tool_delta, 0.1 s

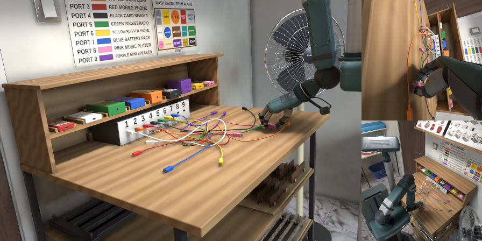R 294 317 1077, -15 82 55, -99 -14 -6, 26, tips 15 26 125, 24 67 126, 7 68 125. Base. Camera 1117, -2 25 97, 100 8 0

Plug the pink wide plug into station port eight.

R501499504500500501488t500507500i500494500m500495500 B500500500
